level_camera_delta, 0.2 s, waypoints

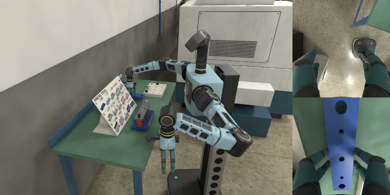R -159 837 1632, 0 100 0, 28 0 96, 51, tips 18 -33 130, 19 35 131, -19 35 131, -19 -33 131. L 72 656 658, 0 100 0, -1 0 100, 112, tips 19 66 131, 19 -66 131, -19 -66 131, -19 66 131. Base. Camera 1738, -1 47 88, 100 3 0

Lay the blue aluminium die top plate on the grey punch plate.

R500493499500500500485t500523494i500465489m500464488r500533488 L500500500500500500500 B500500500
